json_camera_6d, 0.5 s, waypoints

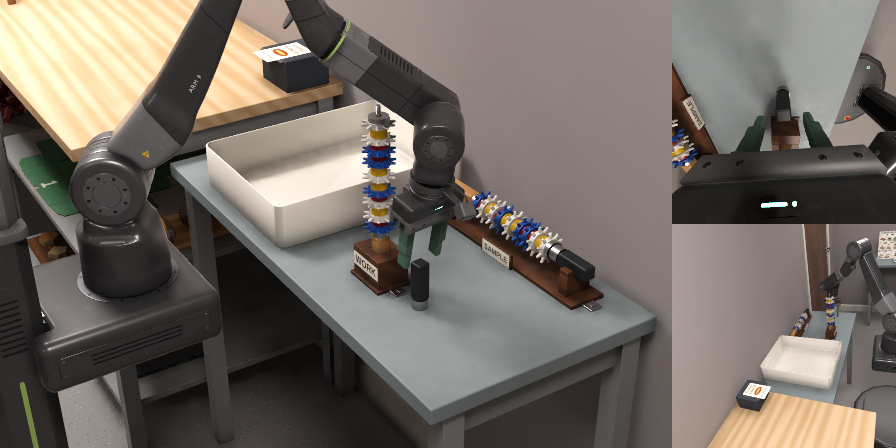R 134 47 1710, -8 79 61, -80 31 -51, 54. Base. Camera 979, -4 -87 -49
{"arm": {"position": [0.134, 0.047, 1.710], "rotation": [0.589, 0.531, -0.609, -0.804, 0.311, -0.506], "gripper": 0.054}, "base": [0.000, 0.000, 0.000]}

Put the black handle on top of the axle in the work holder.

{"arm": {"position": [0.140, 0.086, 1.727], "rotation": [0.611, 0.523, -0.594, -0.787, 0.321, -0.527], "gripper": 0.054}, "base": [0.000, 0.000, 0.000]}
